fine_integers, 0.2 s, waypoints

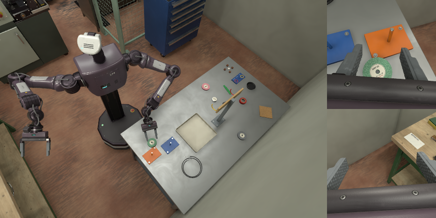R 400 -538 1262, 74 -45 -50, -43 -89 15, 110. L 540 99 950, 75 -19 -64, -24 -97 0, 60. Base. Camera 961 -143 2352, -37 28 -89, 51 86 5
39964,-53823,126245,24115,-4470,13263,11000,54045,9884,94957,27302,-3303,12893,6000,0,0,0

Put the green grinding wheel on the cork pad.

39980,-53677,126305,24097,-4452,13266,11000,54040,9993,94935,27287,-3294,12890,6000,1,6,0
